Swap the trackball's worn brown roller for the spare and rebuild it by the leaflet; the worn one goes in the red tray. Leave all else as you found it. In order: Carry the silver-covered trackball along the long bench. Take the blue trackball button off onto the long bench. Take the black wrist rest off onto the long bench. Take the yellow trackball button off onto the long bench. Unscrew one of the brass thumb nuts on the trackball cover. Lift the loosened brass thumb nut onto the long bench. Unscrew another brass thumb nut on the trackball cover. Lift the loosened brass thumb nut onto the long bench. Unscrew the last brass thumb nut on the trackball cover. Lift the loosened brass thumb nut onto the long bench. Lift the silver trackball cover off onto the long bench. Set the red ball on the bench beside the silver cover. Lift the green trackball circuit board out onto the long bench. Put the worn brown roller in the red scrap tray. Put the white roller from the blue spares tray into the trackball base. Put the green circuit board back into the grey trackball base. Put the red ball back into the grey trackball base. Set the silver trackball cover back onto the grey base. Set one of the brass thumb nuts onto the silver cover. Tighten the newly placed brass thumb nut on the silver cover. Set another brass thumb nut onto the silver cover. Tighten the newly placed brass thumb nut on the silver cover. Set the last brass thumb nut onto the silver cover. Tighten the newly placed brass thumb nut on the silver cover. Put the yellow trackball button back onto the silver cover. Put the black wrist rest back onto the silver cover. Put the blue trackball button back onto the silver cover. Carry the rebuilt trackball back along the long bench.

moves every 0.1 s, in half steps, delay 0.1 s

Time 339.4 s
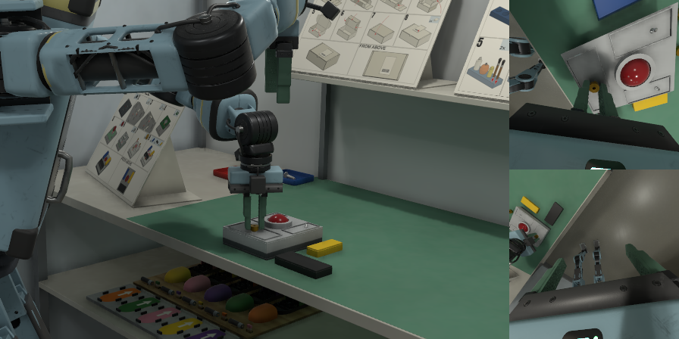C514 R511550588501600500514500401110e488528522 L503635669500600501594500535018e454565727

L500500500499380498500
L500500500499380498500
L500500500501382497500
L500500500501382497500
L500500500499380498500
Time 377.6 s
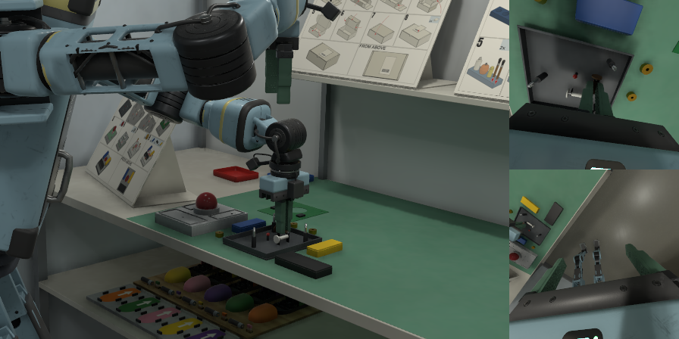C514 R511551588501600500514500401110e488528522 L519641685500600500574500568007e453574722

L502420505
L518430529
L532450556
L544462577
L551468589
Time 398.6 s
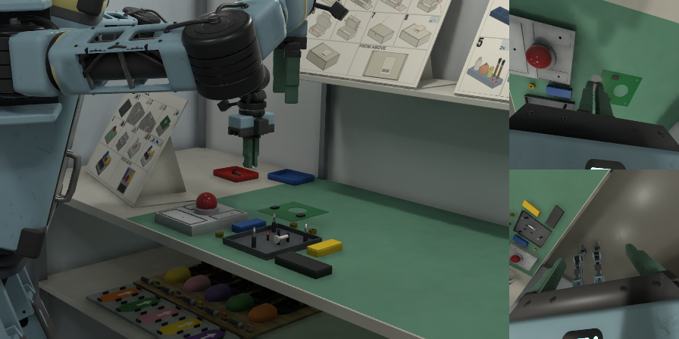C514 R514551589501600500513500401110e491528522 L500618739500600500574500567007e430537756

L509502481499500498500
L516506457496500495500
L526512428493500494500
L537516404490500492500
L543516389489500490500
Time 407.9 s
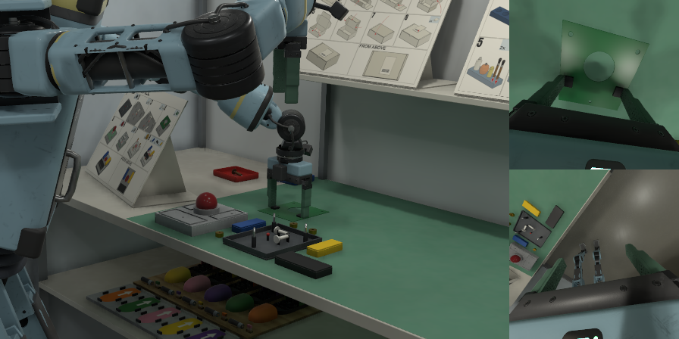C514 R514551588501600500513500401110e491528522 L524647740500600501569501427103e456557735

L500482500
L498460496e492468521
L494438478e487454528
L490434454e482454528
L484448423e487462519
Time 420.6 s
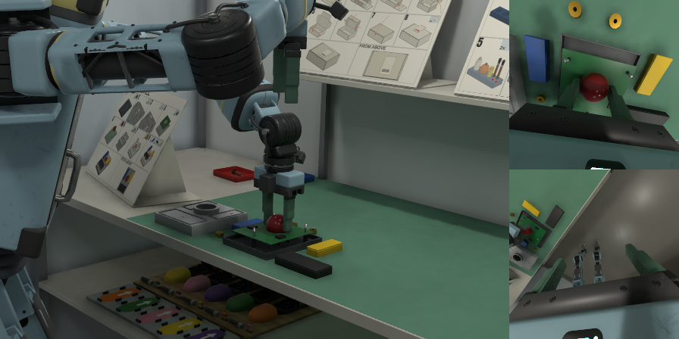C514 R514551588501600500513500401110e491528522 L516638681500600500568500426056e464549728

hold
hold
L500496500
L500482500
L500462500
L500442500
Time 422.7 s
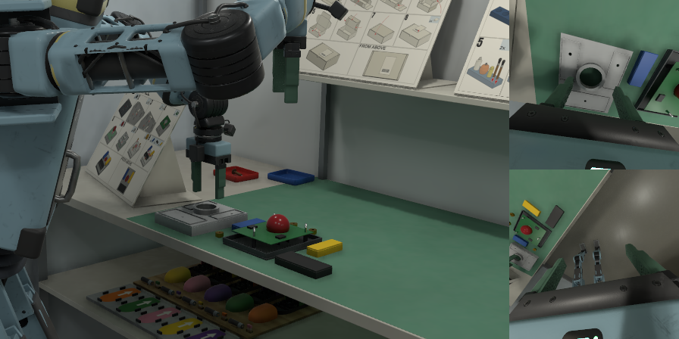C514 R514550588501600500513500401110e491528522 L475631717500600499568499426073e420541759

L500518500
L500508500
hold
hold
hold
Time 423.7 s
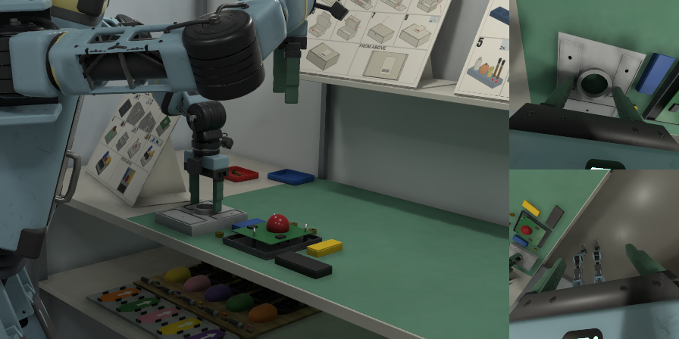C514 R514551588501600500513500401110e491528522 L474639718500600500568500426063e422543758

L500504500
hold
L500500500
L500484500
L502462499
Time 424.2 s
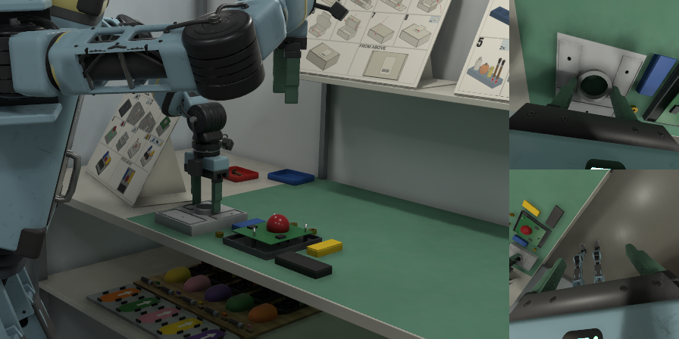C514 R514551588501600500513500401110e491528522 L474639718500600500568500427061e422543758

L509438491
L518428481
L538432467
L556444450
L573464435
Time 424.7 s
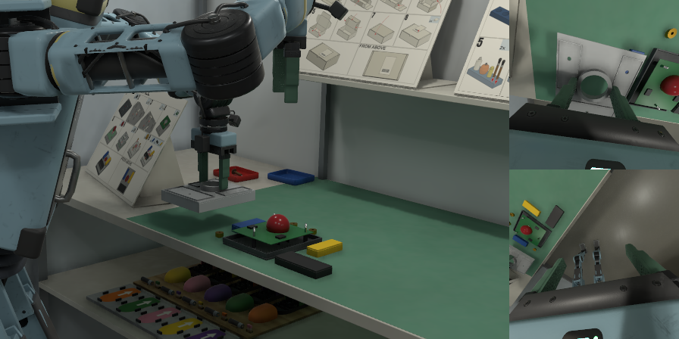C514 R514550588501600500513500401110e491528522 L480622713500600500568500427061e422539759

L582480425e600490454
L585488421
L585488423
L584488424
L577492429
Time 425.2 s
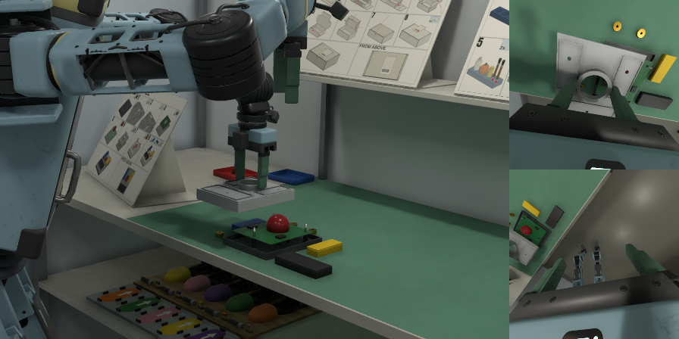C514 R514550588501600500513500401110e491528522 L503617693499600500568500427061e448537746

L563502442
L546518457
L525542477
L508560494
L501556502
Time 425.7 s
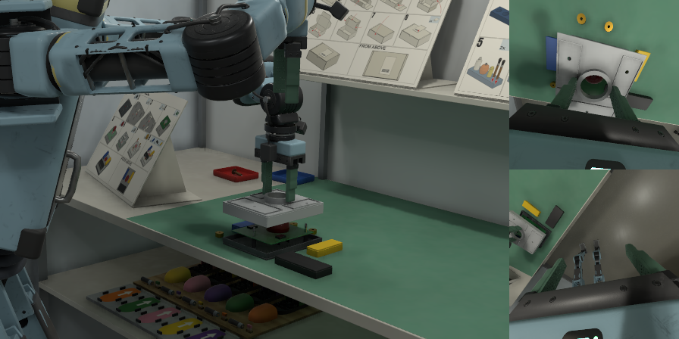C514 R514551588501600500513500401110e491528522 L516623681499600500568500426061e462541731

L500538500
L500520500
L498510501e503498497
hold
hold
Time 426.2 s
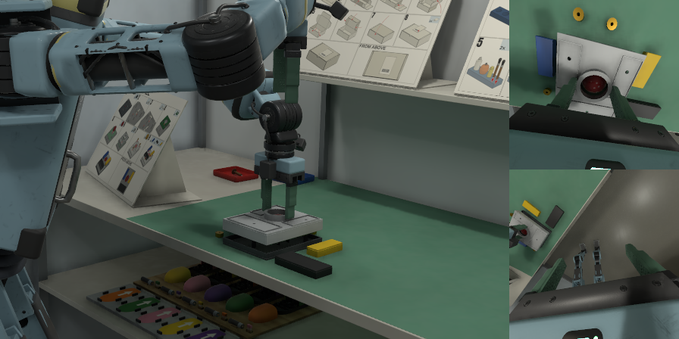C514 R514550588501600500513500401110e491528522 L516631681500600500568500426061e463545730

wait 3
L500502500
L500506500502502499500
L499508498
L501508497
L500508500
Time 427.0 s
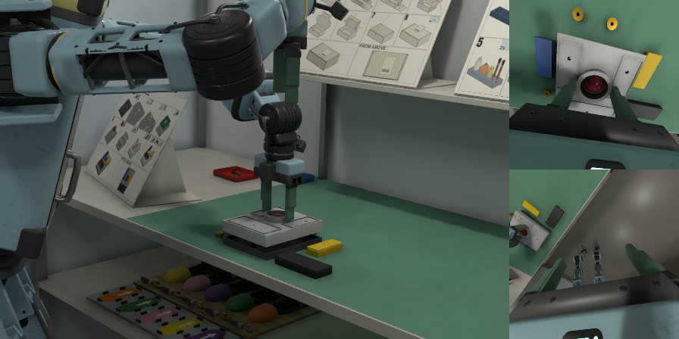C514 R514551588501600500513500401110e491528522 L515632681500600501567500426061e464546729

L500508500
L500510500
L500510500500500500500
L499506503
L497504503
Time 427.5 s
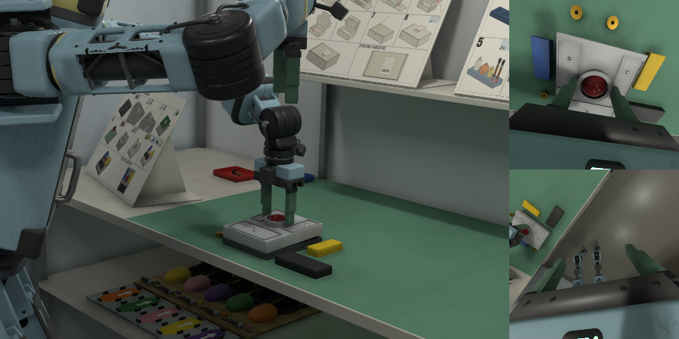C514 R514551588501600500513500401110e491528522 L516634681500600501567500426061e464547729

L499502503
L503500501
L505500497
L502500495
L497500495
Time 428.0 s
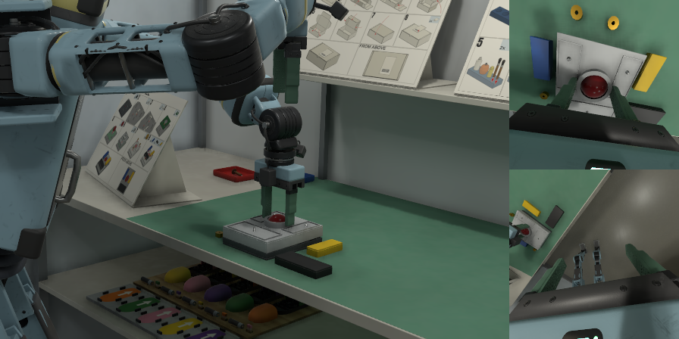C514 R514550588501600500513500401110e491528522 L516635681500600501568500426061e464547728

L497504499
hold
L500504500
L500502500
hold
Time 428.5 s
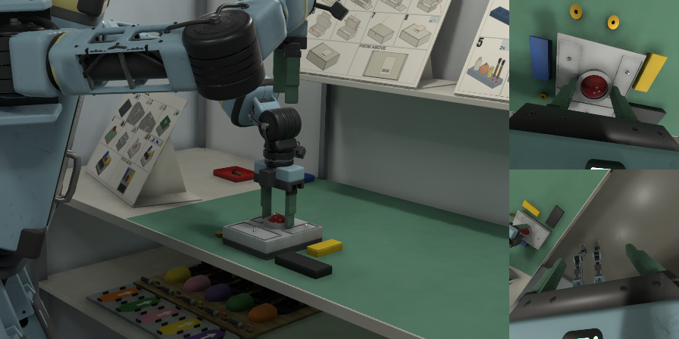C514 R514550588501600500513500401110e491528522 L516635681501600501567500426061e464547728

hold
L500502500500500500510
hold
hold
hold
L500492500
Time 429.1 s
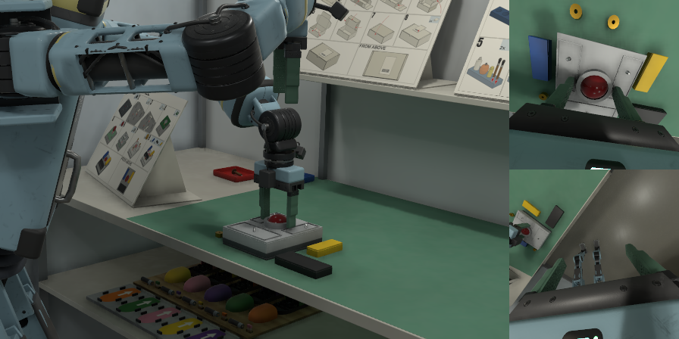C514 R514551588501600500513500401110e491528522 L516636681500600501567500426071e464548728

L500474500
L498456501500496500500
L492442502500486500500
L484444503500466500460
L468462508500434500460
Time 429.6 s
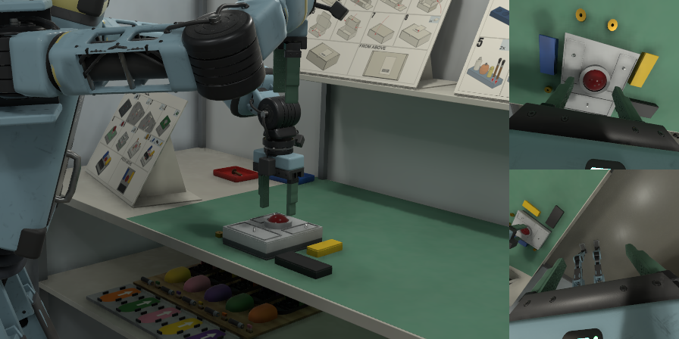C514 R514550588501600500513500401110e491528522 L514625681501600501573500432071e462542732

L455480512500410500460e476486529
L450486512500400500473e472488531
L450488512499396498500e470494531
L449490513497396499500e469498532
L449490513498396501500e466498531
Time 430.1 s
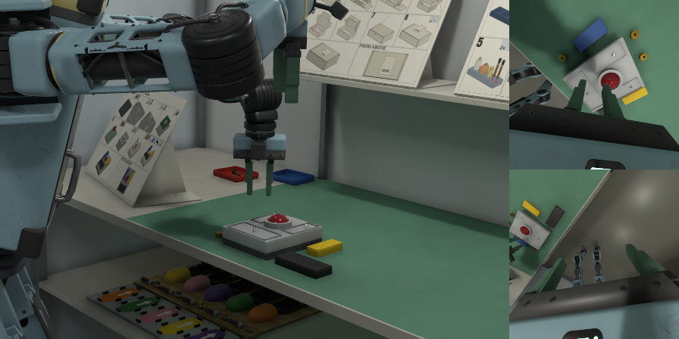C514 R514551588501600500513500401110e491528522 L504620684500600501600500502030e456539739

L450488512500394500500e465498529
L449492513499390498500e464502528
L447506514499390498500e464510528
L450522512498398501500e468516521
L462546509498422501500
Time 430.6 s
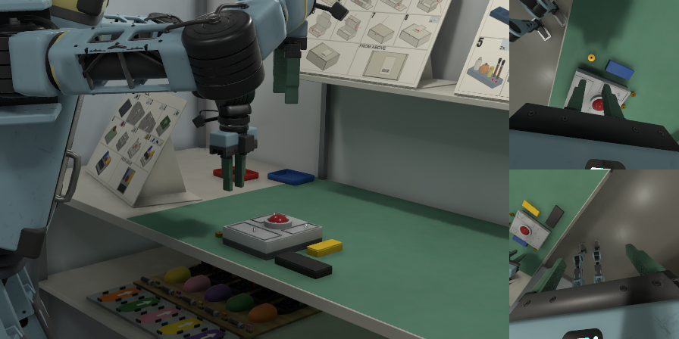C514 R514551588501600500513500401110e491528522 L489618687500600501552499585030e446540747

L477566506500448500500
L488576503500472500500
L496572502500488500500
L498554501
L500536500
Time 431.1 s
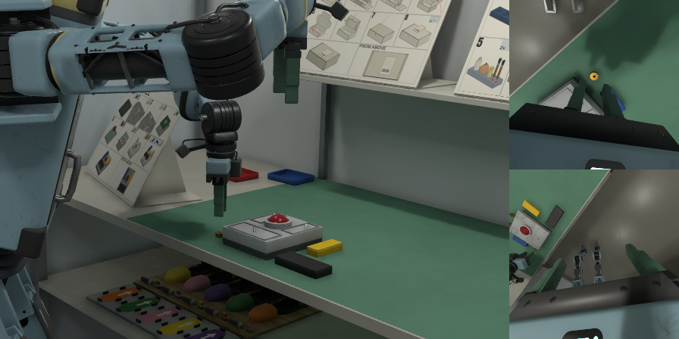C514 R514551588501600500513500401110e491528522 L483635689499600500510500599030e443549747

L500518500
L499508498
hold
L500502500
hold
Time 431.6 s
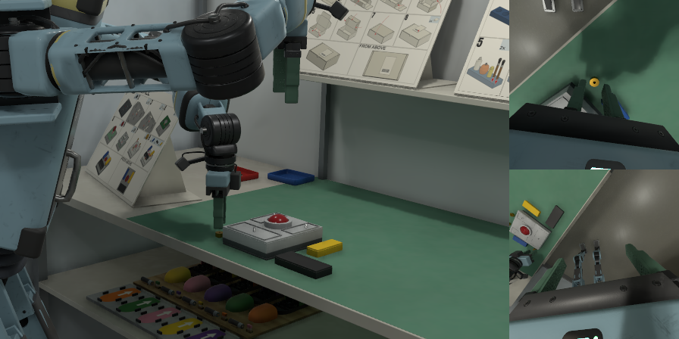C514 R514550588501600500513500401110e491528522 L483640689500600500510500599030e444552746

hold
hold
L501510502
L501520502
L500524500e506506495
L500520500500500500482
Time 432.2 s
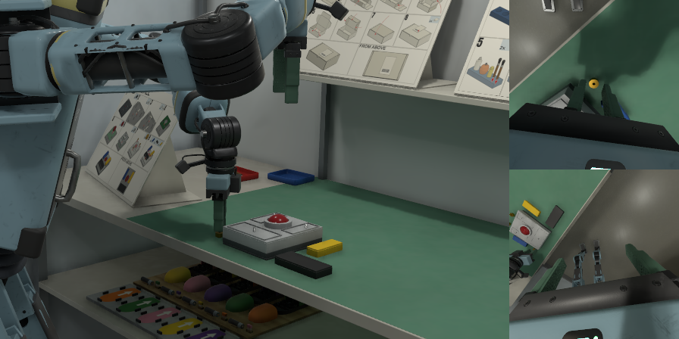C514 R514551588501600500513500401110e491528522 L483643689500600500510500599030e444553746

hold
hold
hold
L500498500
L502480499
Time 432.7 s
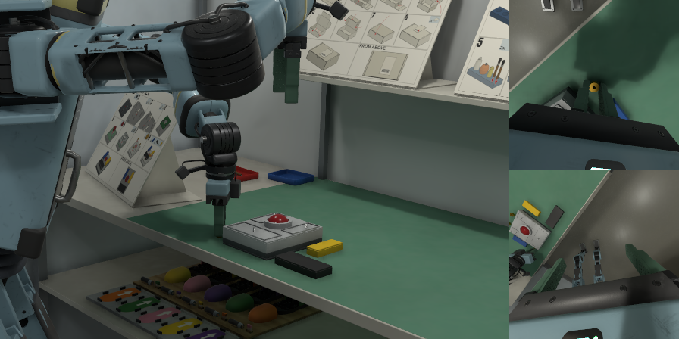C514 R514550588501600500513500401110e491528522 L483645689499600500510500599018e445553745

L504458498499496498500
L507436492499482498500
L511426486500462500500
L525430473500432500500e522476490
L537448461500404500500e537488476
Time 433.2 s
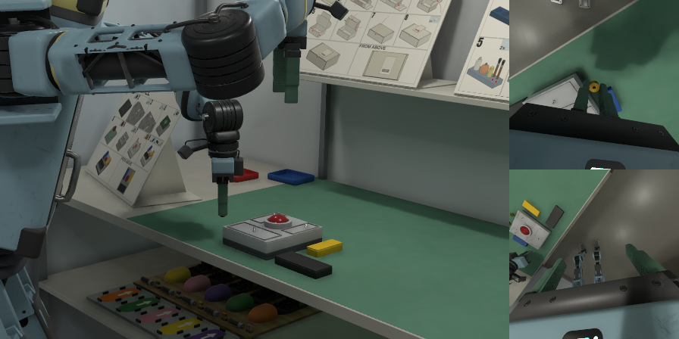C514 R514550589501600500513500401110e491528522 L486629686501600500480500598018e446547746

L543468456500392500500e542502467
L543480456500388500500e540510464
L543486456499386498500e539512460
L542490456499388498500e537512461
L535498462497402499500e531514463
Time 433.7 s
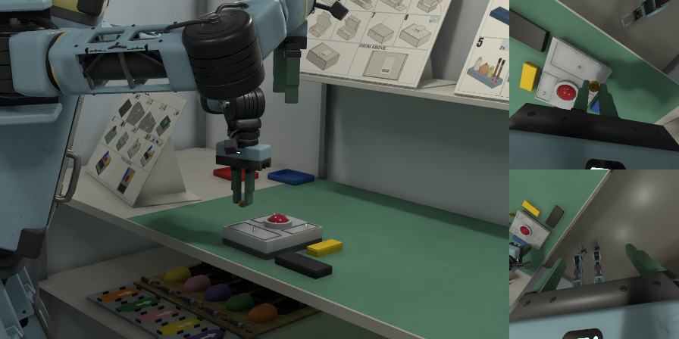C514 R514550588501600500513500401110e491528522 L497623675500600501409500542018e455549738

L529510467497422499500
L518518481499452498500
L506526493500480500500
L502522499
hold
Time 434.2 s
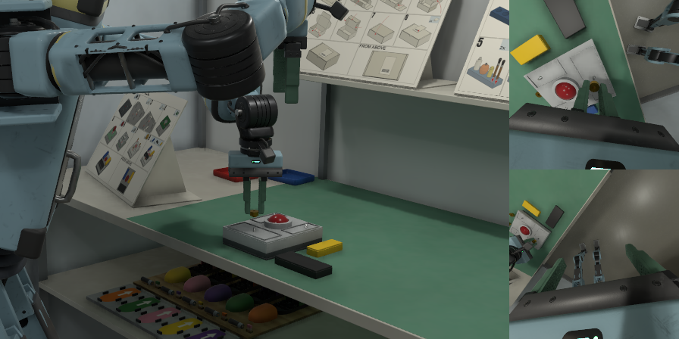C514 R514550588501600500513500401110e491528522 L502628669500600500400500493018e460554731

L500504500
hold
hold
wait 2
L500512500
L500522500
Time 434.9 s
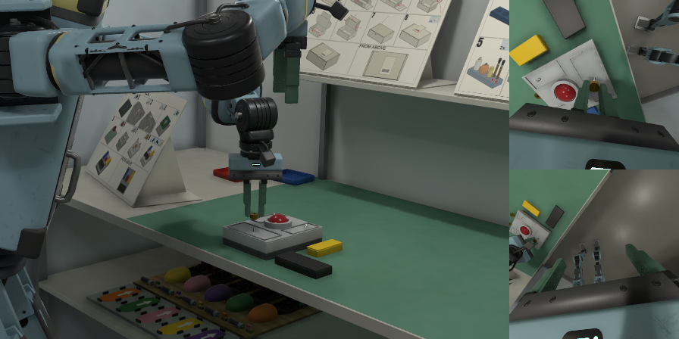C514 R514551588501600500513500401110e491528522 L502628669500600500400500494018e460554731

L499526498
L499522498
L500518500
L501516502502508499500
L500510500500548500500
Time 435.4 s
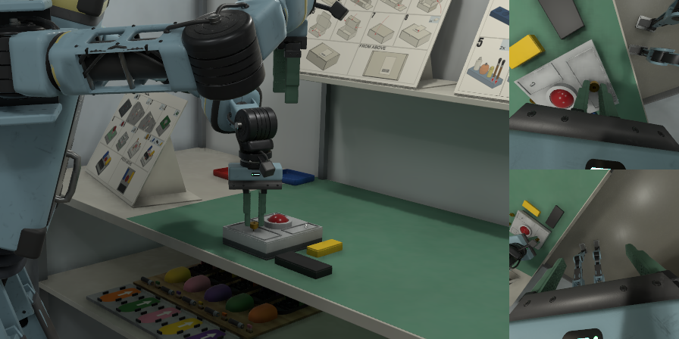C514 R514550588501600500513500401110e491528522 L502634669500600500400500494018e460557730

L499504498500594500500e507484497
L499502498501616502500
L499502498501620502500
L499502498501618502500
L499502498500620500500e507484497
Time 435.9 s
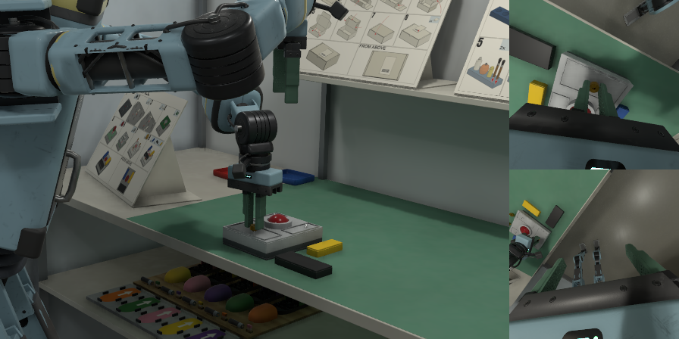C514 R514551588501600500513500401110e491528522 L502635669500600500434500575017e462553729

L499502498500620500500
L499502498501620502500
L501502497501620502500
L501502497501620502500e508484494
L501502497500618500500
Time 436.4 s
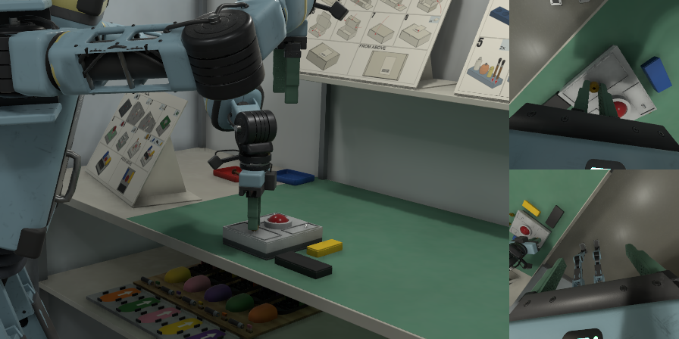C514 R514551589501600500513500401110e491528522 L502635669500600500539500592017e463549728

L501502497500618500500
L501502497501620502500
L498502496501620502500e508486494
L498502496501618502500
L498502496499620503500
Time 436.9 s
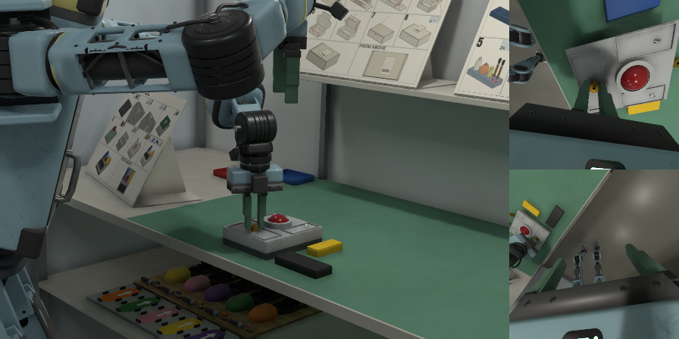C514 R514551588501600500513500401110e491528522 L502635670500600501599500516017e464546728

L498502496499620503500
L498502496501620502500e506488493
L498502496501620502500
L498502496501618502500
L498502496501618502500
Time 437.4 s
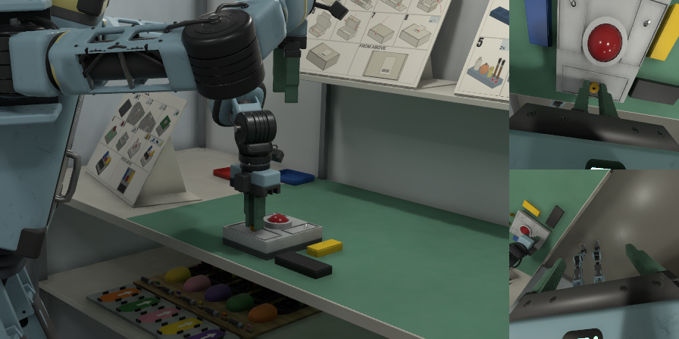C514 R514550588501600500513500401110e491528522 L503635670501600500548500412017e466543727

L498502496501620502500e507488492
L499502498501620502500
L499502498501612502500
L499502498501570502500
hold
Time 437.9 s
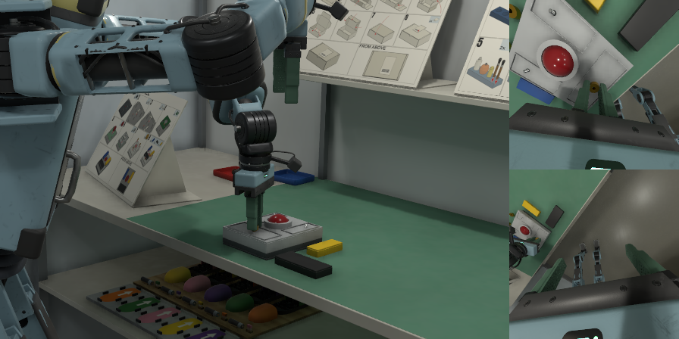C514 R514550588501600500513500401110e491528522 L503635669500600500448500415017e467541726

L499502498500504500500
hold
L500500500
hold
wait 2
L499502498500452500510
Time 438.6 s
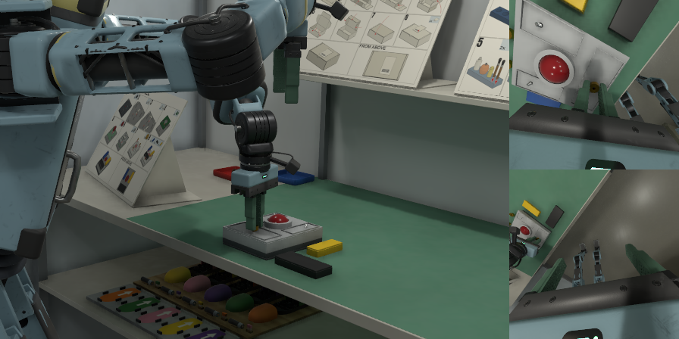C514 R514550588501600500513500401110e491528522 L503635669500600500444500417017e467541726

L499502498500404500500
L498502501499386498500
L500500500499382498500e495506504
L500500500499380498500
L500500500499380498500
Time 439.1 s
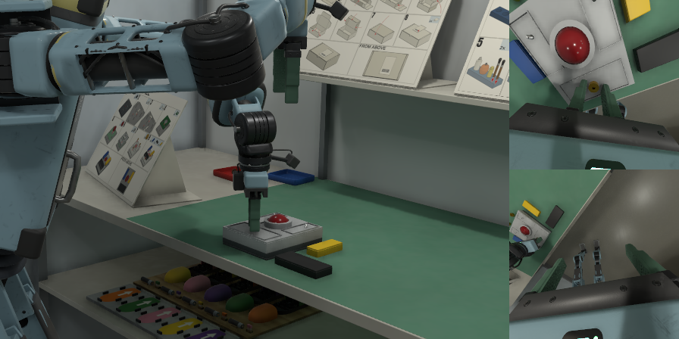C514 R514550588501600500513500401110e491528522 L502635669500600500519500402027e466543726

L498502501497382499500e496510506
L500500500497382499500
L500500500500382500500
L500498500500380500500
L500500500499380498500e495510504
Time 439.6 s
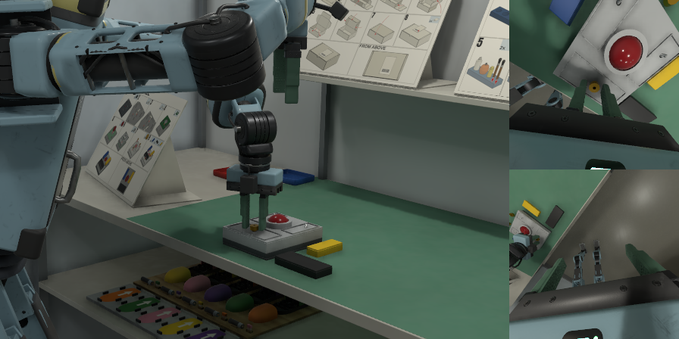C514 R514550588501600500513500401110e491528522 L502635669500600500597500474027e465546727

L500500500499382498500
L500502500499382498500
L500500500499380498500e495512503
L500500500499380498500
L500500500499382498500
